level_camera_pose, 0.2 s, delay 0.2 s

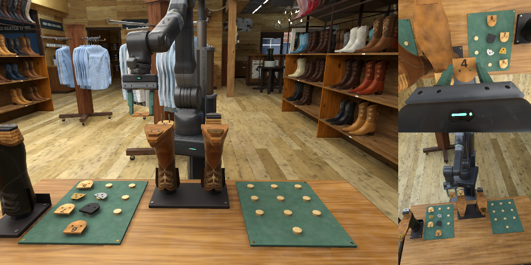R -194 180 870, 0 97 -23, -100 0 0, 55. Base. Camera 1209, 0 28 96, 100 1 0
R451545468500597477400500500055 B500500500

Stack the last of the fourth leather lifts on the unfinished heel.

R467543478500597477400500502045
